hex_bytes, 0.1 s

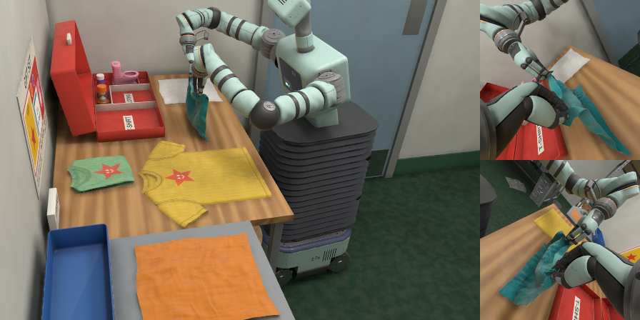R -133 712 1672, 0 100 0, 19 0 -98, 0, tips 13 35 103, 17 46 105, 4 44 104. L -95 724 1539, 0 100 0, 35 0 -94, 0, tips 13 -35 103, 18 -48 105, 4 -47 105. Base. Camera 1671, 4 55 84, 100 -7 0

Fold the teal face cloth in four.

82F7FD76B800800800FFF800800800800800800800800800834801766800800800FE7800800800800800800800800800800800800
